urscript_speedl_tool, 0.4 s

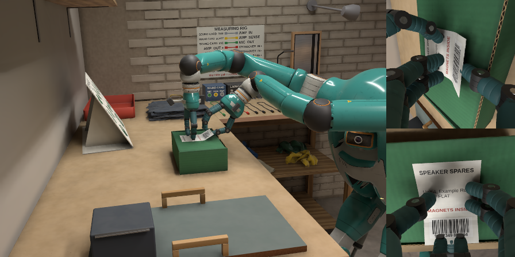R -16 362 1243, -1 100 0, -15 0 99, 34, tips 0 -26 146, 12 25 147, -12 25 147. L 45 350 1250, -73 67 -11, 67 74 11, 18, tips 0 20 145, 12 -16 147, -12 -15 147. Base. Camera 455, -1 27 96, 100 3 0

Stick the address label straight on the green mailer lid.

speedl(in_tool([0.000, 0.000, 0.000, 0.00, 0.00, 0.00]), a=5) # right
rq_move(181) # right
set_thumb([0.000, 0.000, 0.000]) # right
set_index([0.000, 0.000, 0.000]) # right
set_middle([0.000, 0.000, 0.000]) # right
speedl(in_tool([-0.001, 0.008, -0.009, 0.00, 0.00, 0.00]), a=5) # left
rq_move(222) # left
set_thumb([0.000, -0.005, 0.000]) # left
set_index([0.000, 0.000, 0.000]) # left
set_middle([0.000, 0.000, 0.000]) # left
set_base([0.000, 0.000, 0.000])
